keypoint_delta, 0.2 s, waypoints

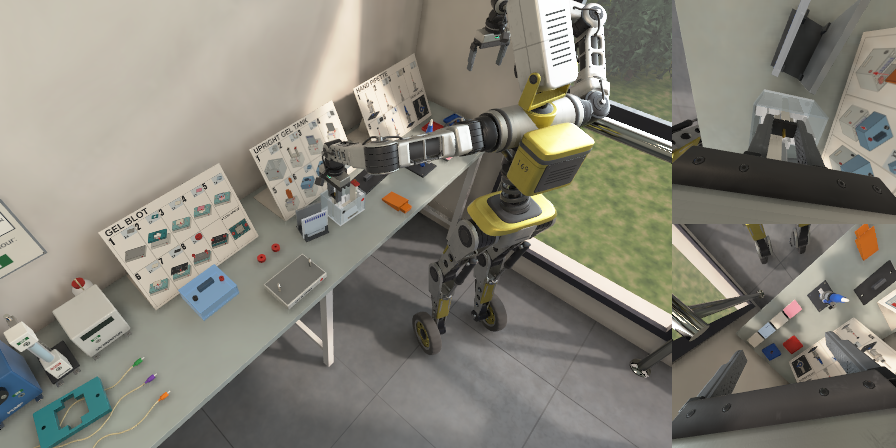R 532 727 1399, 0 100 0, -94 0 -34, 110. L -6 1043 1048, 0 100 0, -66 0 75, 30. Base. Camera 1163, 0 75 66, 100 0 0

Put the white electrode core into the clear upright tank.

R500500500 L500509499507500493493500509 B500500500
